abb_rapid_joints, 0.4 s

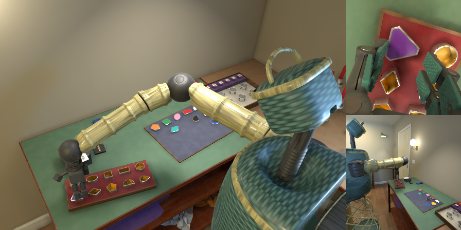R joints 97 -6 68 78 102 70 11, 696 306 69, 0 0 -100, 93 -37 0, 55. Torso joints 643. Camera -117 576 1156, 55 -53 -65, -67 -75 4
MoveAbsJ [97.0,-5.8,68.1,77.7,102.4,69.6,11.3], vmax, fine, tool0;
g_MoveTo 54.9;
Set_torso [642.6];

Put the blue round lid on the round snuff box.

MoveAbsJ [100.2,6.0,66.6,90.9,100.8,67.7,12.1], vmax, fine, tool0;
g_MoveTo 51.9;
